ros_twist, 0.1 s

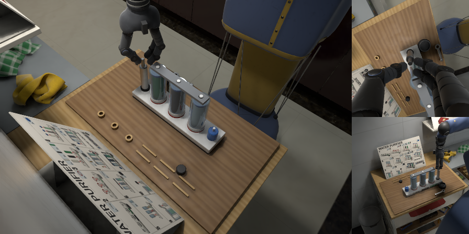R 616 -212 194, 0 1 -100, -86 52 1, 14, tips 0 -19 176, 15 17 178, -15 17 178. Camera 1069 230 760, -48 -32 -82, -60 80 4

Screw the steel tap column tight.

twist: {linear: {x: -0.014, y: 0.002, z: 0.002}, angular: {x: 0.00, y: 0.02, z: 1.81}}
gripper: {position: 0.014}
thumb: {thumb_x: 0.000, thumb_y: 0.000, thumb_z: 0.000}
index: {index_x: 0.000, index_y: 0.000, index_z: 0.000}
middle: {middle_x: 0.000, middle_y: 0.000, middle_z: 0.000}
